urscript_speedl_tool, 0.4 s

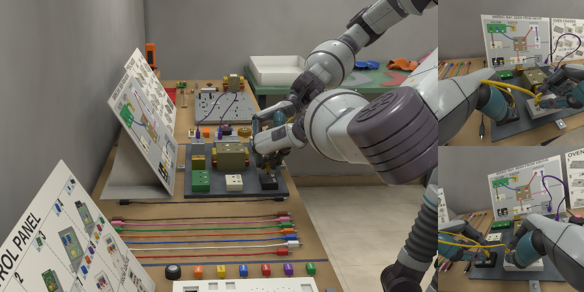R 137 505 1380, -8 72 -69, -99 1 13, 0, tips 22 45 153, 25 73 156, 9 56 79. L 133 512 1285, 0 85 53, 100 -2 5, 0, tips 21 -45 153, 24 -71 155, 9 -55 79. Base. Camera 582, 0 34 94, 100 0 0

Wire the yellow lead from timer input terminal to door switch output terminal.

speedl(in_tool([-0.009, -0.001, 0.012, 0.00, 0.00, 0.00]), a=5) # right
rq_move(255) # right
set_thumb([0.000, 0.000, 0.000]) # right
set_index([0.000, 0.000, 0.000]) # right
set_middle([0.000, 0.000, 0.000]) # right
speedl(in_tool([-0.007, 0.000, 0.013, 0.00, 0.00, 0.00]), a=5) # left
rq_move(255) # left
set_thumb([0.000, 0.000, 0.000]) # left
set_index([0.000, 0.000, 0.000]) # left
set_middle([0.000, 0.000, 0.000]) # left
set_base([0.000, 0.000, 0.000])
